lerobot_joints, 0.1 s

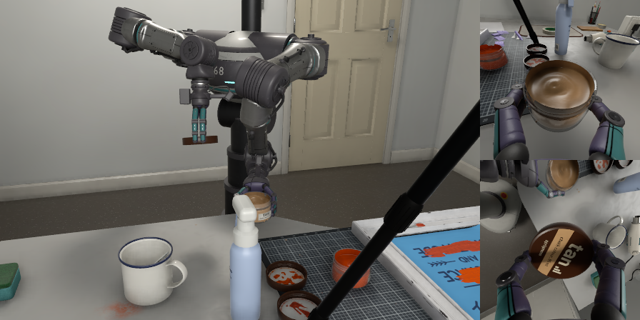R joints 108 2 79 94 93 69 -117, 321 78 951, 24 16 -96, 83 47 29, 65, tips 0 -37 97, 8 38 98, -8 40 98. L joints 92 2 15 124 29 106 91, 312 201 814, 85 42 -33, 44 -90 0, 58, tips 0 34 97, 8 -36 98, -8 -36 98. Torso joints 302. Camera 997 579 1219, -80 -48 -36, -52 86 0
{"right_j1.pos": 107.7, "right_j2.pos": 2.0, "right_j3.pos": 78.8, "right_j4.pos": 94.2, "right_j5.pos": 92.6, "right_j6.pos": 69.3, "right_j7.pos": -117.1, "right_grip.pos": 78, "right_thumb_x.pos": 0.0, "right_thumb_y.pos": -37.5, "right_thumb_z.pos": 97.4, "right_index_x.pos": 7.6, "right_index_y.pos": 38.4, "right_index_z.pos": 98.1, "right_middle_x.pos": -7.6, "right_middle_y.pos": 39.6, "right_middle_z.pos": 98.2, "left_j1.pos": 91.5, "left_j2.pos": 1.5, "left_j3.pos": 15.2, "left_j4.pos": 123.6, "left_j5.pos": 29.4, "left_j6.pos": 105.8, "left_j7.pos": 91.1, "left_grip.pos": 70, "left_thumb_x.pos": 0.0, "left_thumb_y.pos": 33.7, "left_thumb_z.pos": 96.7, "left_index_x.pos": 7.6, "left_index_y.pos": -35.6, "left_index_z.pos": 97.6, "left_middle_x.pos": -7.6, "left_middle_y.pos": -36.2, "left_middle_z.pos": 97.8, "t1.pos": 302.0}

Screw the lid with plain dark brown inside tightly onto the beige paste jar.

{"right_j1.pos": 106.9, "right_j2.pos": 0.5, "right_j3.pos": 80.0, "right_j4.pos": 88.5, "right_j5.pos": 98.4, "right_j6.pos": 74.1, "right_j7.pos": -130.0, "right_grip.pos": 61, "right_thumb_x.pos": 0.0, "right_thumb_y.pos": -12.5, "right_thumb_z.pos": 95.3, "right_index_x.pos": 7.6, "right_index_y.pos": 20.3, "right_index_z.pos": 98.2, "right_middle_x.pos": -7.6, "right_middle_y.pos": 20.1, "right_middle_z.pos": 99.1, "left_j1.pos": 90.9, "left_j2.pos": 0.8, "left_j3.pos": 18.9, "left_j4.pos": 123.1, "left_j5.pos": 21.9, "left_j6.pos": 106.9, "left_j7.pos": 82.9, "left_grip.pos": 53, "left_thumb_x.pos": 0.0, "left_thumb_y.pos": -2.0, "left_thumb_z.pos": 86.1, "left_index_x.pos": 7.6, "left_index_y.pos": -5.7, "left_index_z.pos": 92.5, "left_middle_x.pos": -7.6, "left_middle_y.pos": -4.3, "left_middle_z.pos": 92.3, "t1.pos": 301.9}
